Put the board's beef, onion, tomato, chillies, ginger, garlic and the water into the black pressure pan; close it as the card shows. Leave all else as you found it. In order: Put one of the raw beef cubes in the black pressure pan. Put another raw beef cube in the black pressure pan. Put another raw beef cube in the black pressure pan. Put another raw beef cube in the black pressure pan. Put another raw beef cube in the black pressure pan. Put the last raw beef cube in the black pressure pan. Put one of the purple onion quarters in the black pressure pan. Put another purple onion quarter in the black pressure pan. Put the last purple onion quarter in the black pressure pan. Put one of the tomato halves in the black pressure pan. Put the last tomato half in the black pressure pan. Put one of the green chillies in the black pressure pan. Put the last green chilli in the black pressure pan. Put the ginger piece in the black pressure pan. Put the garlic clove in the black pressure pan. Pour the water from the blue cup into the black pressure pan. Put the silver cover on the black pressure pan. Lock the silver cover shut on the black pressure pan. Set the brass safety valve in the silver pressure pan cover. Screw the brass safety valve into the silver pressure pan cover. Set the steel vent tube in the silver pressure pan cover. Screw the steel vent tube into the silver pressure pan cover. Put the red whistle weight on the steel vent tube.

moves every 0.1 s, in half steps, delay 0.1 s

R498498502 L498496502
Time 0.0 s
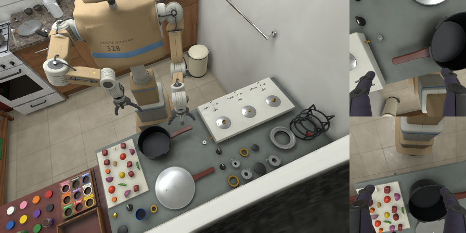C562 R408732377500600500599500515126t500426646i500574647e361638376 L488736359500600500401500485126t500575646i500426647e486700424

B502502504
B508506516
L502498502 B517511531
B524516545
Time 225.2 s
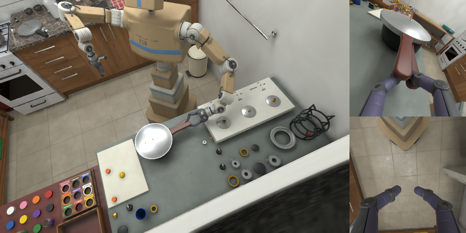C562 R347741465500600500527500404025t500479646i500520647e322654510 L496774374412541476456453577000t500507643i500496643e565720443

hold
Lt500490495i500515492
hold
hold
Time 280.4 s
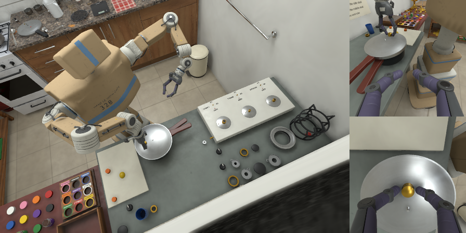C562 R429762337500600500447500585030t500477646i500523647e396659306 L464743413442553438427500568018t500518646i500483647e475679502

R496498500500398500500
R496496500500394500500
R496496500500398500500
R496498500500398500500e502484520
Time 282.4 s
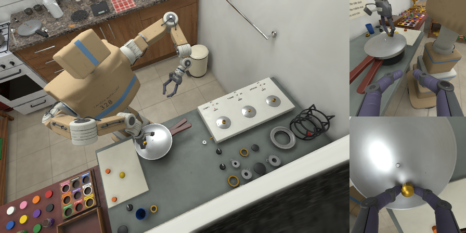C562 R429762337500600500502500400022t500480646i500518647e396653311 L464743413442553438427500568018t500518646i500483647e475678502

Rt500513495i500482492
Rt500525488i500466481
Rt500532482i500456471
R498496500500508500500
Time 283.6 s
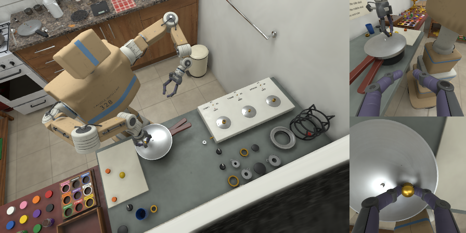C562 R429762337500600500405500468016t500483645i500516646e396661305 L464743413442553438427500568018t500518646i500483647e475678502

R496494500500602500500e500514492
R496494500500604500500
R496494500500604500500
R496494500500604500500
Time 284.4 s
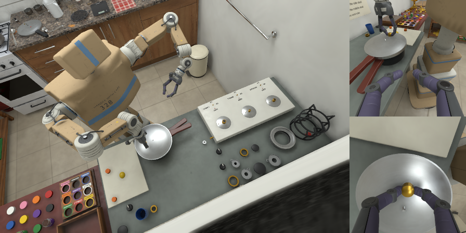C562 R429762337500600500465500594017t500483645i500516646e396668302 L464743413442553438427500568018t500518646i500483647e475679502

R496494500500602500500e500496500
R494494500500602500500
R494494500500602500500e500500500
R496494500500604500500e500494502
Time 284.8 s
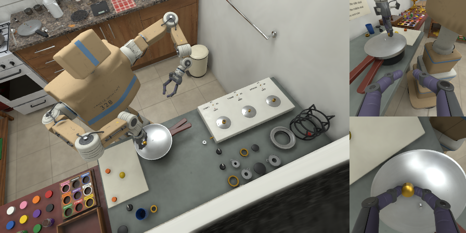C562 R429762337500600500540500592017t500483645i500516646e396669301 L464743413442553438427500568018t500518646i500483647e475679502

R496494500500602500500
R496494500500604498500e500504498
R496494500500602498500e500494502
R498494500500598500500t500524488i500466481
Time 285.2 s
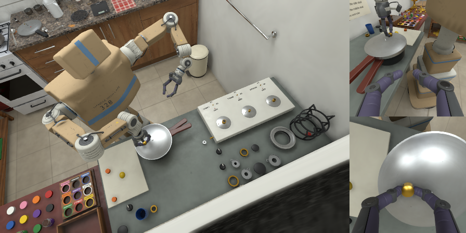C562 R429762337501600500592500540017t500483645i500516646e396669301 L464743413442553438427500568018t500518646i500483647e475679502

R498494500500562500500t500508497i500487496
R498494498500522500500t500499500i500501500
Rt500497500i500503500
Rt500497500i500504500
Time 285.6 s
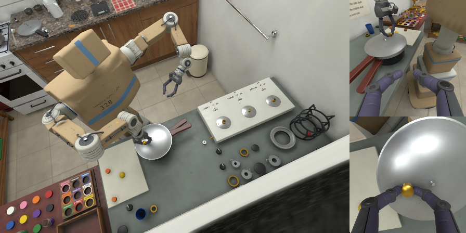C562 R429762337500600500599500513022t500480646i500518646e396670301 L464743413442553438427500568018t500518646i500483647e475678502

Rt500498499
hold
Ri500502500
R496498500500494500500t500499500i500502500
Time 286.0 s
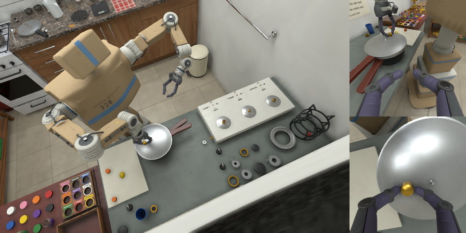C562 R429761337500600500599500513026t500478645i500521646e396670301 L464743413442553438427500568018t500518646i500483647e475678502

R496498500500458500500t500499501
R496498500500426500500e502484510
R496498500500444500500i500501500
hold
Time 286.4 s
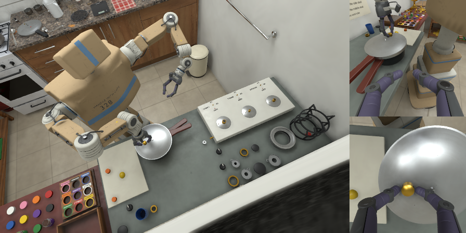C562 R429762337500600500588500548029t500477646i500522646e396667302 L464743413442553438427500568018t500518646i500483647e475679502

hold
Rt500505500i500495500
hold
Rt500505500
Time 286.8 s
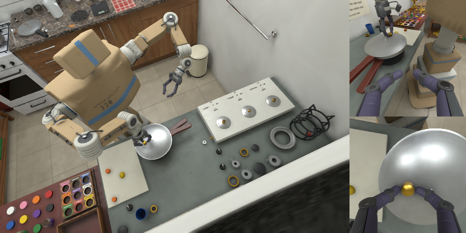C562 R429762337500600500587500549023t500480646i500520646e396667302 L464743413442553438427500568018t500518646i500483647e475679502

Rt500501500i500495500
Rt500512496i500483494
Rt500524489i500467483
R496498500500506500500t500532481i500457471
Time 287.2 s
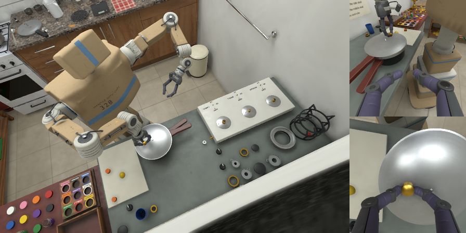C562 R429762337500600500587500548019t500482646i500517646e396667302 L464743413442553438427500568018t500518646i500483647e475679502

R498498500500542500500t500531482
R498496500500572498500t500531482i500456471
R498494500500554498500t500531483i500457472
R498494500500524500500
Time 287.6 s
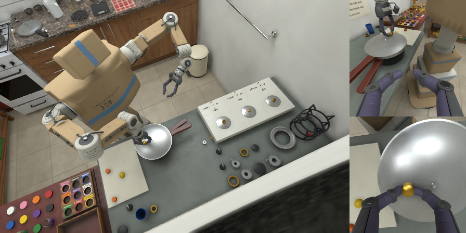C562 R428762337500600499599500515016t500484645i500517646e396670301 L464743413442553438427500568018t500518646i500483647e475679502

hold
hold
hold
hold
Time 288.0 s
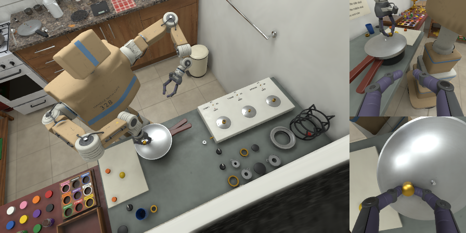C562 R428762337500600499599500513016t500484645i500517646e396670301 L464743413442553438427500568018t500518646i500483647e475679502

hold
hold
Rt500529484i500459474
Rt500515494i500478491
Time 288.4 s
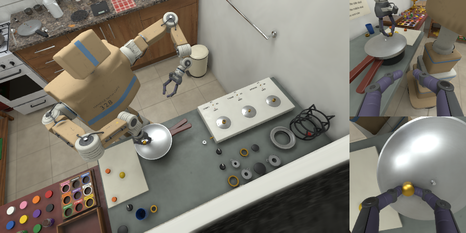C562 R428762337500600499599500513016t500484645i500517646e396670301 L464743413442553438427500568018t500518646i500483647e475679502

Rt500499500i500500501
Rt500498500i500502500
Rt500496500i500504500
Rt500494500i500507500
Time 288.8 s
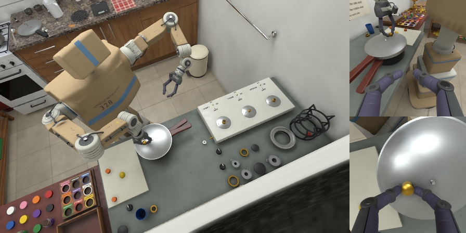C562 R429762337500600499599500513023t500480646i500519646e396670301 L464743413442553438427500568018t500518646i500483647e475679502

Rt500493500i500508500
Ri500505500
Rt500498500
hold
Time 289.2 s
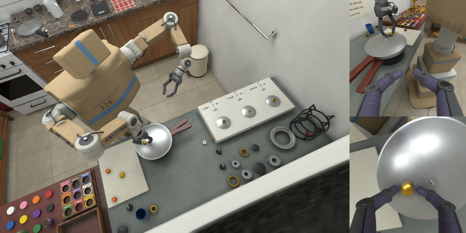C562 R429762337500600500599500513036t500473646i500526646e396670301 L464743413442553438427500568018t500518646i500483647e475679502

hold
R496492500
R496480500
R498460498500496498500
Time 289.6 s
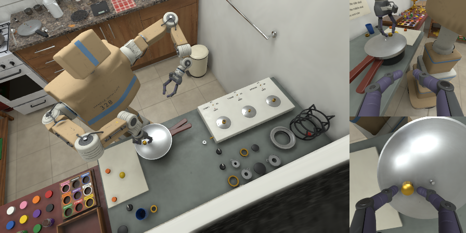C562 R429760337500600500599500513036t500473646i500526646e396669301 L464743413442553438427500568018t500518646i500483647e475679502

R502438492500490498500t500499500i500501500e486450504
R508442476500468500500e482444504
R520462456500438502500e484460500
R528484442500418502500i500501500e490480498
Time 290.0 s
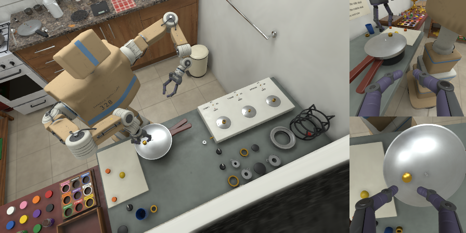C562 R431749332500600500593500537037t500473646i500526646e392659301 L464743414442553438427500568018t500518646i500483647e475678502

R530498436500410500500e494488500
R530508436500408500500
R530514438500406500500
R528520442500410498500
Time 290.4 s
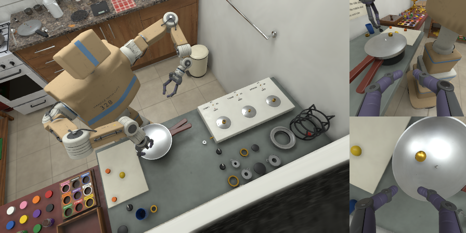C562 R439751318499600500549500587038t500472646i500527646e391658301 L464743413442553438427500568018t500518646i500483647e475679502

R524526446500414498500
R520526454498426498500
R512516470498450498500
R504508484498470498500
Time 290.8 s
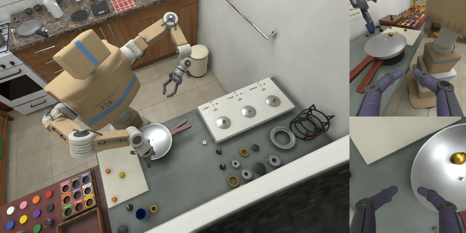C562 R444756309500600500499500600038t500472646i500527646e393660302 L464743413442553438427500568018t500518646i500483647e475679502

hold
R496500500500498500500
R498498500
hold
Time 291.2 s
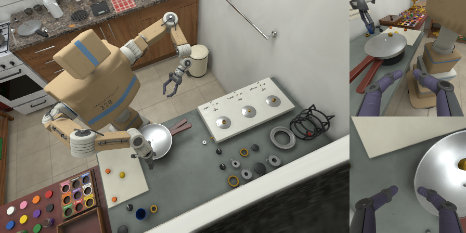C562 R444757308500600500493500600038t500472646i500527646e394661302 L464743413442553438427500568018t500518646i500483647e475679502

hold
B501502500
B505508500
B510518500
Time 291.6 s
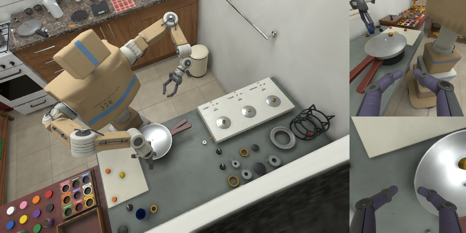C562 R445757308500600500494500600038t500472646i500527646e395661303 L465743414442553438427500568018t500518646i500483647e477679503

B514527499
B519536499
B523543499
B527549499
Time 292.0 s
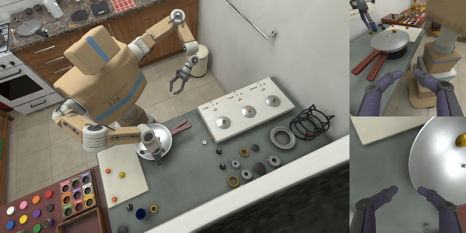C562 R460757316500600500494500600038t500472646i500527646e410661310 L480743421442553438427500568018t500518646i500483647e492678509

B529554499
B531557499
B532560499
B531559499
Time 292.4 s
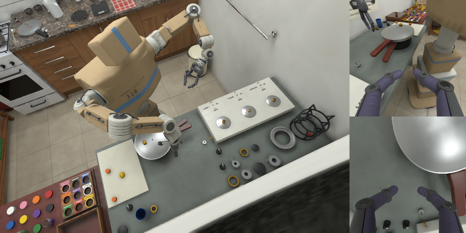C562 R485757327500600500494500600038t500472646i500527646e435661322 L506744433442553438427500569018t500518646i500483647e517679521

B531559498
B530554498
B527550499
B525546499
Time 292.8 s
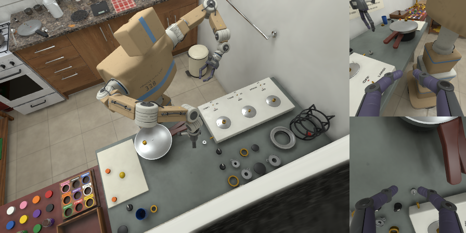C562 R509757339500600500495500600038t500472646i500527646e459660333 L531743444441553438428500569018t500518646i500483647e543679533

B520537499
B516530500
B511522500
B507512500
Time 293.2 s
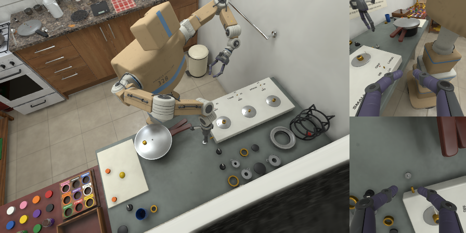C562 R523757345500600500495500600038t500472646i500527646e472660340 L544743450441553438428500569018t500518646i500483647e556679539

hold
hold
hold
hold
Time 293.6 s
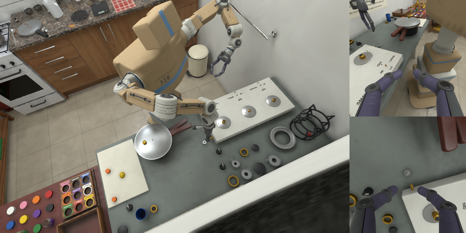C562 R524757345500600500495500600038t500472646i500527646e474660340 L545743450442553438428500569018t500518646i500483647e558679539

hold
hold
hold
hold
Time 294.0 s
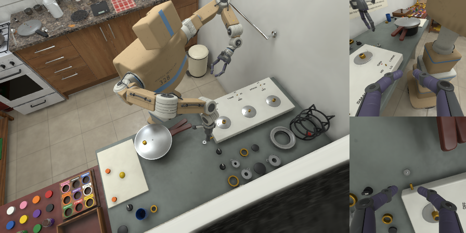C562 R524757346500600500495500600038t500472646i500527646e474661341 L546743451441553438428500569018t500518646i500483647e558679539

R496506500
R496518498
R496538496e508538492
R496554496e510556488
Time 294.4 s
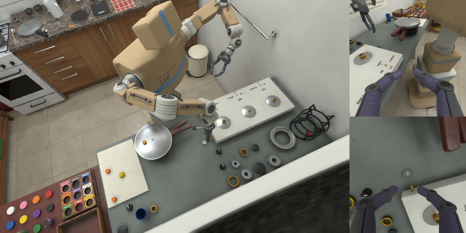C562 R524762345500600500494500600038t500472646i500527646e475664340 L545743451441553438428500569018t500518646i500483647e558679539

R494562494e510560490
R494558496e508550494
R494544498
R496524500
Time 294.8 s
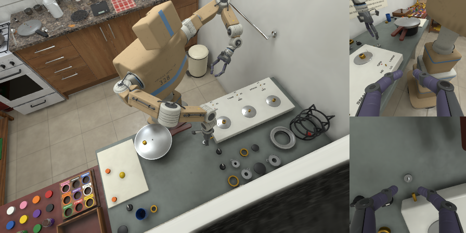C562 R524774344500600500495500600038t500472646i500527646e476675338 L545743451441553438428500569018t500518646i500483647e557679539

R496508500
R496502500
hold
hold
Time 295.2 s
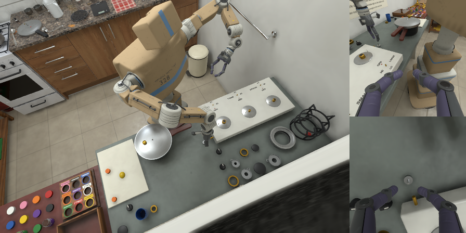C562 R523776344500600500495500600038t500472646i500527646e476676338 L545743451441553438428500569018t500518646i500483647e557679539

hold
R498508502500502500500
R498522502
R498532502e506540504
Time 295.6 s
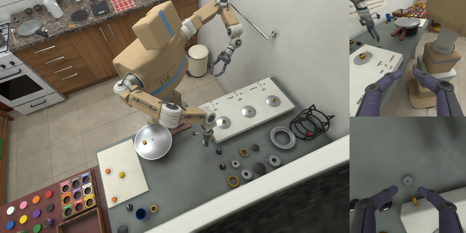C562 R524778345500600500496500600038t500472646i500527646e477678339 L545743451441553438428500569018t500518646i500483647e558679539

R496536502500500498500
R496538500
R496536500
R496532500
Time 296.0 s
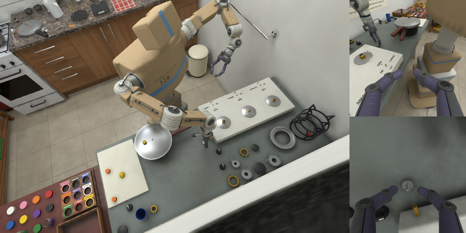C562 R524787345500600500495500600038t500472646i500527646e478686339 L545743451441553438428500569018t500518646i500483647e557679539

R498524500
R498514500
hold
hold
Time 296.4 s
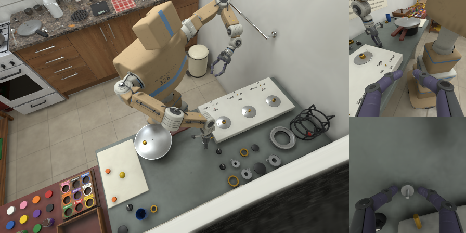C562 R524791345500600500496500600038t500472646i500527646e478689340 L545743451441553438428500569018t500518646i500483647e557679539

Rt500505500i500496500
hold
hold
Rt500505500i500496500
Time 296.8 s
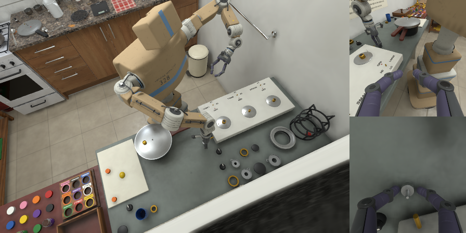C562 R524791345500600500496500600031t500477646i500525646e478689340 L545743451441553438428500569018t500518646i500483647e557679539

Ri500496500
Rt500505500i500496500
Rt500505500i500496500
Rt500505500i500496500
